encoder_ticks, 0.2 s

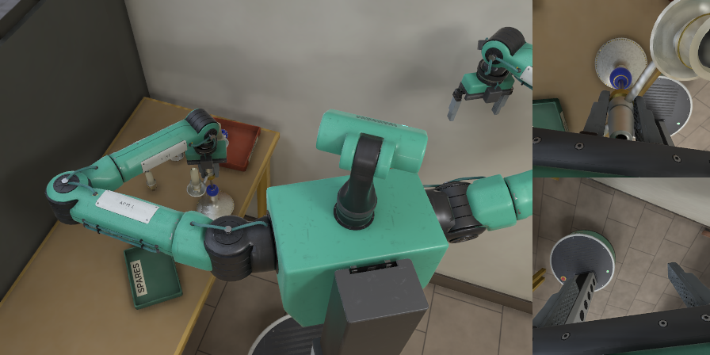R joints 17 113 7 126 -58 96 -144, 354 -415 1231, 0 0 -100, 0 -100 0, 110. L joints 85 61 -91 123 -96 86 56, 473 274 983, 1 0 -100, -11 -99 0, 28. Torso joints 676. Base. Camera -460 257 2207, 58 -9 -81, -17 -98 -1
2239,3330,2132,3486,1393,3138,411,110,3014,2747,1008,3451,958,3028,2684,28,676,0,0,2048

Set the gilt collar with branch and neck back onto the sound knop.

2240,3330,2131,3486,1393,3138,412,110,2997,2745,1002,3449,941,3015,2685,0,677,0,0,2048
